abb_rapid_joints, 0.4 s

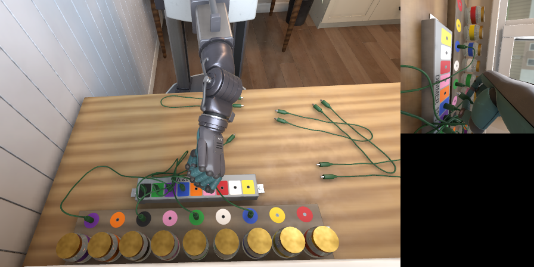R joints -13 80 100 -42 -32 -11, 777 73 89, 41 -63 -66, 83 55 0, 0, tips 19 37 104, 19 59 105, 7 33 70, -8 28 63, -17 31 56. Torso joints 609. Base. Camera 964 145 582, -55 -11 -83, -13 99 -5
MoveAbsJ [-12.9,80.5,100.1,-41.6,-31.8,-11.5], vmax, fine, tool0;
g_MoveTo 0.0;
Set_thumb [18.9,36.8,103.8];
Set_index [19.2,58.5,104.5];
Set_middle [7.1,32.6,69.7];
Set_ring [-8.0,28.4,63.4];
Set_little [-17.3,31.0,56.0];
Set_torso [608.7];
Set_base [0.0,0.0,0.0];

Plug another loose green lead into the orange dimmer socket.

MoveAbsJ [-13.5,79.0,99.7,-49.7,-30.4,-5.7], vmax, fine, tool0;
g_MoveTo 0.1;
Set_thumb [18.9,44.9,98.5];
Set_index [20.4,49.7,99.6];
Set_middle [7.1,32.7,69.3];
Set_ring [-7.7,28.4,61.9];
Set_little [-16.7,31.2,56.9];
Set_base [0.1,0.0,0.0];
